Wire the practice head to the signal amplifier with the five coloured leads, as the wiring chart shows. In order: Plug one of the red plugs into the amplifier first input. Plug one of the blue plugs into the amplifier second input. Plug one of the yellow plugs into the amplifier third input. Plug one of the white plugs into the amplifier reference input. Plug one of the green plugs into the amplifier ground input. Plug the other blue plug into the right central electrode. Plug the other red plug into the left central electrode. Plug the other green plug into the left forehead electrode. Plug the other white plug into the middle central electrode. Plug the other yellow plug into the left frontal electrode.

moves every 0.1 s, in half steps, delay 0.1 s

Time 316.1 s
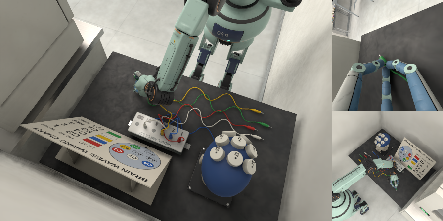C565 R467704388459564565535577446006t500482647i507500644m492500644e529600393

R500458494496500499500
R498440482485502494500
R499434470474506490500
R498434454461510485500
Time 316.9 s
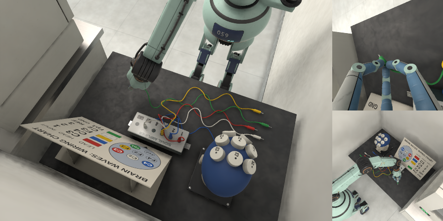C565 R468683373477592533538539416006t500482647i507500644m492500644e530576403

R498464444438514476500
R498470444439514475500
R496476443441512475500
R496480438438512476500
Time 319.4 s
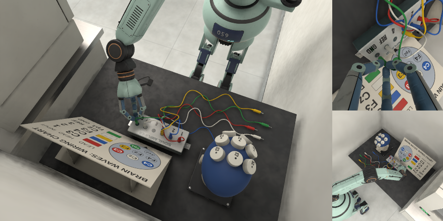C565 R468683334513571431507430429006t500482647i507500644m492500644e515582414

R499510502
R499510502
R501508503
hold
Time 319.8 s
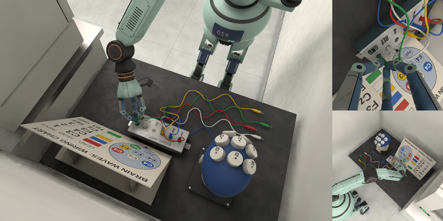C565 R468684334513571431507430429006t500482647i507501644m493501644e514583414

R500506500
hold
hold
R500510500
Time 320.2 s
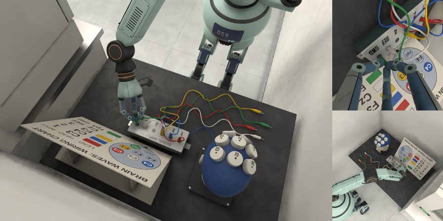C565 R468685335513571431507430429006t500482647i508501644m493502644e514583414

R499516502
R499520504
R500524504
R501528503
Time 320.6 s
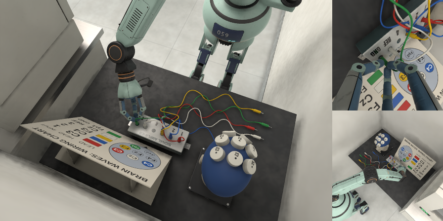C565 R468686335513571431507430429007t500482647i508503644m493504644e513584414

R502528501m512493492
Ri487493492
Ri487493493m512492492
R501518498
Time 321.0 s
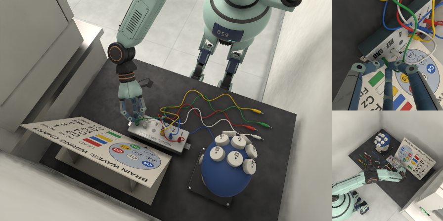C565 R468688336513570430507429430010t500482647i508506645m492507645e513586414

hold
R501516498i507502502m492501502
R501510498i510503502m490502502
R500498500i511503502m489502503
R503472503i509503502m492502502
R508456512501502498500i501501501m499501501
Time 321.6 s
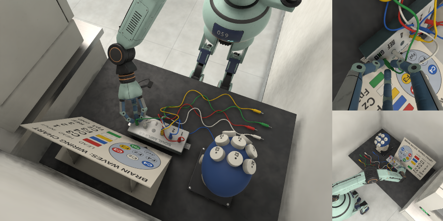C565 R468689336513571431507430429020t500482647i515508646m484509646e513586414

R525446518504510489500i498500500m502500500
R545442523508520479500
R563438526510530468500i498499499m502499499
R575440527511538459500
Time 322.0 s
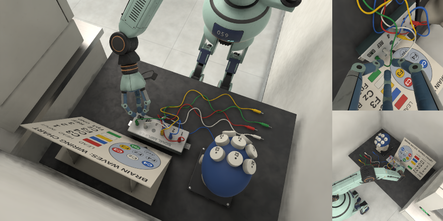C565 R473678339513572432496431427022t500482647i517509647m483509647e518574416

R580444526513542454500
R577450523516542453500
R574456520517542451500
R573462515515544450500
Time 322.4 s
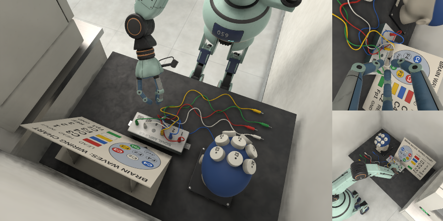C565 R490666345516573434454446429020t500482647i516509646m485509646e529558421

R574468513514544452500
R573472511516542453500
R573478504514542452500
R573486500514544452500
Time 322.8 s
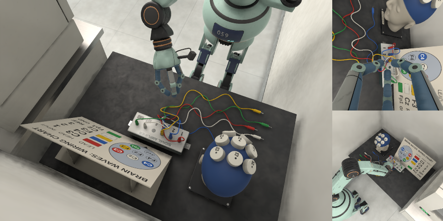C565 R506658348520574436419476447020t500482647i515509646m485509646e539548424

R570494495514544452500
R571502489514542452500
R569514481514542452500
R565524476516542453500
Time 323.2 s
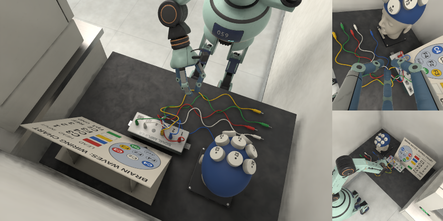C565 R521657347525572436404513476020t500482647i515509646m485509646e545544425

R561532470516544453500
R558538466514544452500
R555546463513544454500
R552550460513544454500
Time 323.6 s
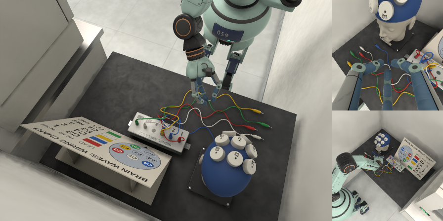C565 R535663341530570435412547511020t500482647i515509646m485509646e547547418

R551556455513544454500
R550562453513542454500
R550568448513542456500
R546570447511538461500
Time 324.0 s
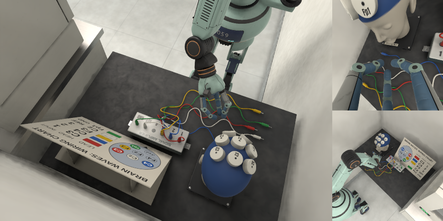C565 R546675331532566432442570542020t500482647i515509646m485509646e548557407

R539568453510530468500
R530562462507522477500
R519552473502514488500
R511538483
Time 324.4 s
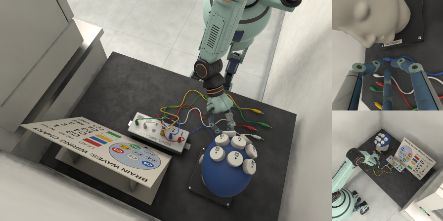C565 R555690321532564430472577558020t500482647i515509646m485509646e549570395

R505520491
hold
hold
R499500502
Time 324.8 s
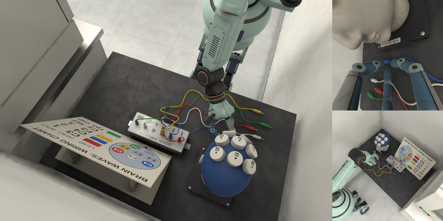C565 R556695318531563429475577558020t500482647i515509646m485509646e550575392

R501502498
R510506491
R520512482
R523520474502500501500
R521524474
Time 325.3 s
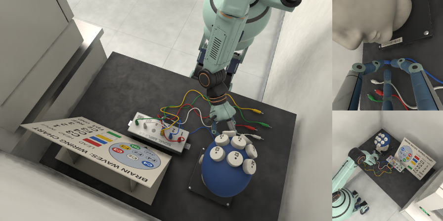C565 R558696317531563429475577558020t500482647i515509646m485509646e551576391

R513524482
R508526490
R502522494
R501518498
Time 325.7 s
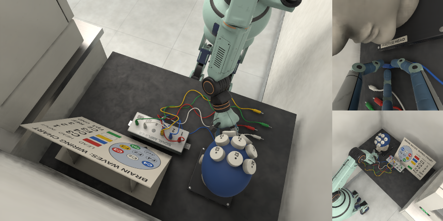C565 R561702312531564430474577559020t500482647i515509646m485509646e553581387

R500510500
Ri500502501m500502501
Ri500503501m500503501
Ri500504501m500504501
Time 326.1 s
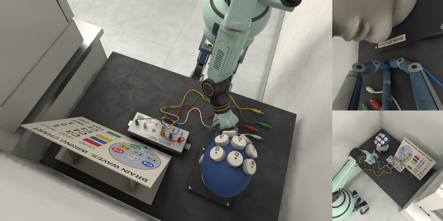C565 R561703312531564430475577559018t500482647i515506646m485506646e553583386

Ri492498501m508498501
Ri484494494m516494494
Ri485495494m515495494
R500502500500498500500i489496494m511496494
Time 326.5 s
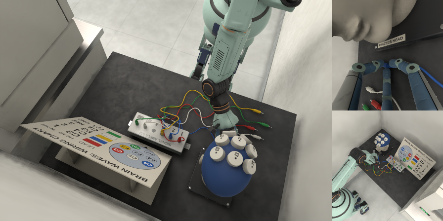C565 R561704312531564430475577559010t500482647i510504646m490504646e553583386

Ri491499496m509499496
hold
hold
hold
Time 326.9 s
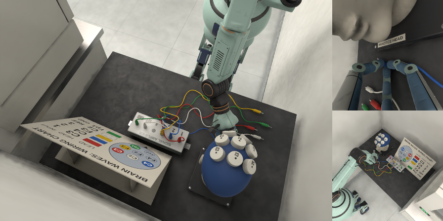C565 R561704312531564430474577559007t500482647i508502645m492502645e553584386

hold
hold
Ri483495490m517495490
Ri482494488m519494488
Ri482495489m518495489
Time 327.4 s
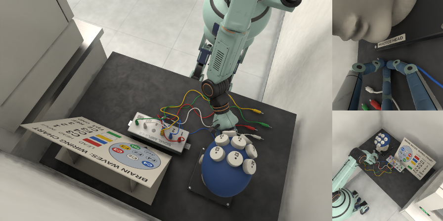C565 R561704312531564430474577559006t500482647i507501644m492501644e553584386

Ri483497490
Ri484498491m517498491
hold
hold
hold
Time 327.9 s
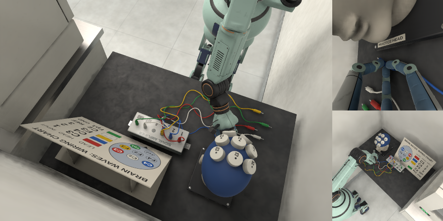C565 R561704312531564430474577559006t500482647i507500644m493500644e553584386

hold
R498480506
R496458511501500503500
R500438517501492509500
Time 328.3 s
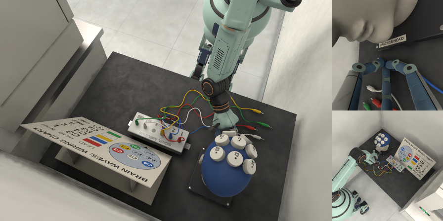C565 R561701313531564430474577559006t500482647i507500644m493500644e553582387

R507424520504482519500
R514410520506472528500
R520402520507462537500
R524402520509456544500
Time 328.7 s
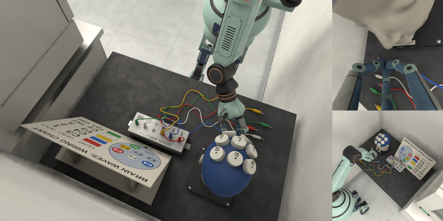C565 R563684317530571437453569555006t500482647i507500644m493500644e556566395

R525408518507456548500
R523416513508458546500
R520422510509458544500
R519428507509458544500
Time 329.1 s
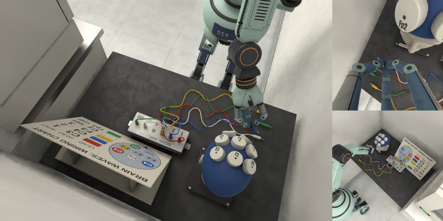C565 R568665321523583450419545537006t500482647i507500644m493500644e565550407

R519432505507458543500
R521430502508458546500
R520428499507458548500
R517428494507456548500
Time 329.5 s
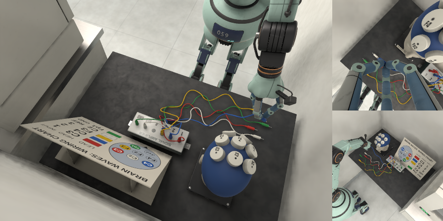C565 R572651323508591459401513510005t500482647i507500644m493500644e572542416

R516428491509456549500
R515430482509456549500
R514432473507456548500
R512440462507456548500
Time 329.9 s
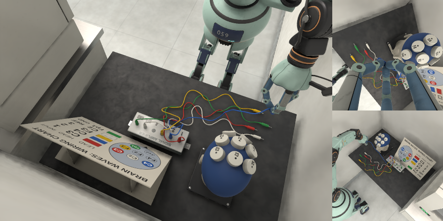C565 R574635320488593464405478477005t500482647i507500644m493500644e578539420

R508448452507456548500
R504458439507456548500
R499468431507456548500
R494478421507456548500
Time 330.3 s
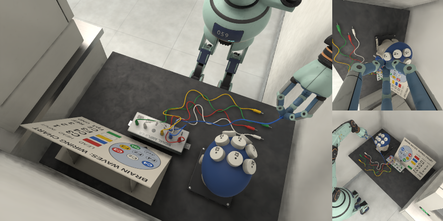C565 R575624309468587462431451446004t500482647i506500643m494499644e583542415

R490486415507456548500
R486494409506458545500
R482502407505460543500
R477510414504466536500
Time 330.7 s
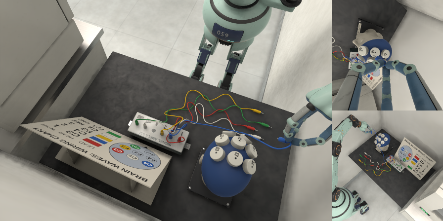C565 R572621290454576455471439426004t500482647i506500643m494499644e587552403

R475518426502472529500
R474526451500482517500
R476530480499492508500
R482522497
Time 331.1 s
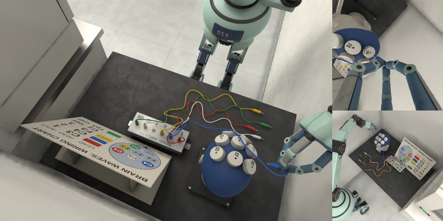C565 R566626276449569448495438422004t500482647i506500643m494499644e588563393

hold
hold
hold
R499504502496494505500
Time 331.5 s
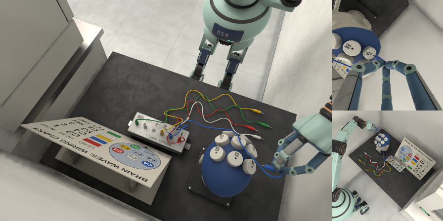C565 R565628276449568448496437422004t500482647i506500643m494499644e587564393

R498508506491490512500
R497510507487486517500
R499510508484484520500
R500510506487486517500
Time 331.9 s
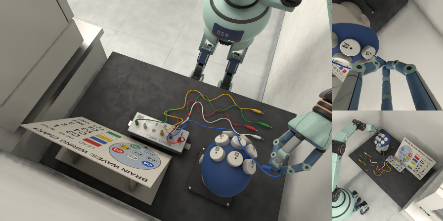C565 R564629277447559439508432427004t500482647i506500643m494499644e587561395

R500510504491490512500
R499506502495494507500
hold
hold
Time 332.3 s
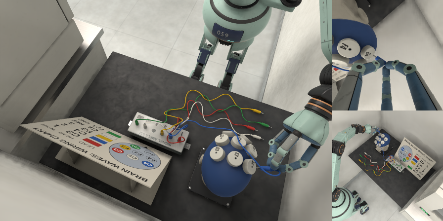C565 R564630278447551432518429432004t500482647i506500643m494499644e586559397

R497502503
R494504504
R492506503
R492508503
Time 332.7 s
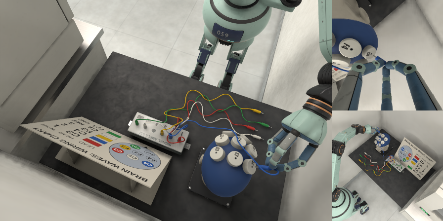C565 R563631279447552432518429432004t500482647i506500643m494499644e586558397

R495508502
R495508502
R495508502
R497506503
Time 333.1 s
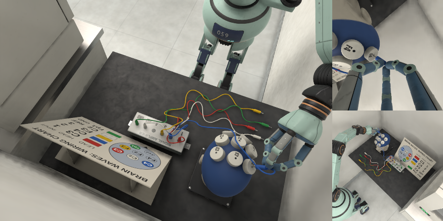C565 R562633279447552432518429432004t500482647i506500643m494499644e585559397

R496506505
R496508505
R495506502
hold
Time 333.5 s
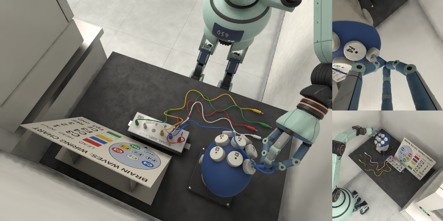C565 R562634280447551432518429432004t500482647i506501644m494501644e585558397

hold
Rm515496491
R497504501
R494510504
R491514507
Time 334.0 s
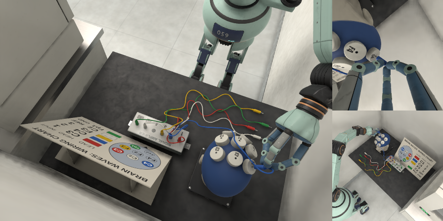C565 R561633280447551432518429432004t500482647i506501644m494501644e585558397

R486518508
R484524509
R485524507
R485522505
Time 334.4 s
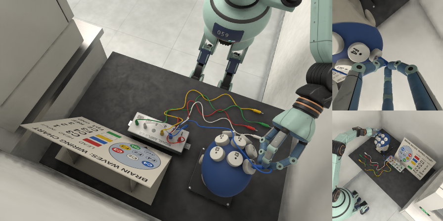C565 R560635281448551431519429433007t500482647i507506645m495505645e584558397

R488518504
hold
hold
hold
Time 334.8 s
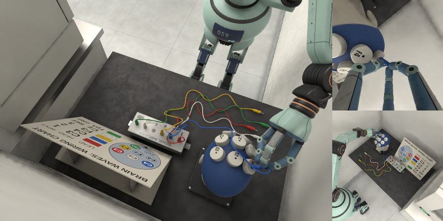C565 R560637282448551431519428433009t500482647i507508645m495507646e584558397

R496508500i510501501m488502501
R501500503i511501502m486503501
R511488511i513501502m485503501
R524472522501502498500i505502501m494502501
R533470543502508488500i500501500m500500501
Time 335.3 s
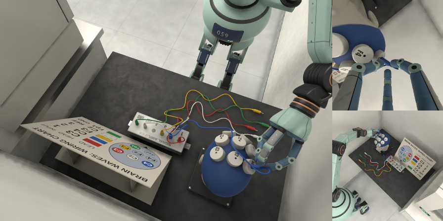C565 R560636283447551432518429432021t500482647i516508647m484509646e585557398

R535474560504516478500i497500500m503499500
R532486574508526467500
R524496582512532457500
R520504583512536451500
